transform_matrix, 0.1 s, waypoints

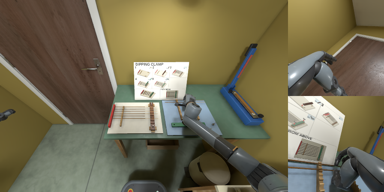R 663 -311 42, 43 0 -90, 79 -47 38, 2, tips 18 33 108, 25 60 109, 6 44 75, -13 40 66. L 340 483 393, 99 -10 10, -8 -97 -24, 96, tips 17 13 122, 29 -106 123, 6 -107 125, -18 -107 121. Base. Head 0 46. Camera 156 0 648, 69 0 -73, 0 -100 0
right matrix: 0.430 0.795 0.428 0.663 0.880 -0.475 -0.002 -0.311 0.202 0.378 -0.904 0.042; gripper: 0.002; thumb: 0.018 0.033 0.108; index: 0.025 0.060 0.109; middle: 0.006 0.044 0.075; ring: -0.013 0.040 0.066
left matrix: -0.122 -0.076 0.990 0.340 -0.232 -0.967 -0.103 0.483 0.965 -0.242 0.100 0.393; gripper: 0.096; thumb: 0.017 0.013 0.122; index: 0.029 -0.106 0.123; middle: 0.006 -0.107 0.125; ring: -0.018 -0.107 0.121
base: 0.000 0.000 0.000
head: 0.001 0.798

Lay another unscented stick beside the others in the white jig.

right matrix: 0.430 0.795 0.428 0.670 0.880 -0.475 -0.002 -0.309 0.202 0.378 -0.904 0.027; thumb: 0.018 0.032 0.108; index: 0.025 0.061 0.109; ring: -0.013 0.041 0.066
left matrix: -0.130 -0.087 0.988 0.339 -0.233 -0.966 -0.116 0.483 0.964 -0.245 0.105 0.393; index: 0.029 -0.106 0.124
base: -0.001 0.000 0.000
head: 0.005 0.799
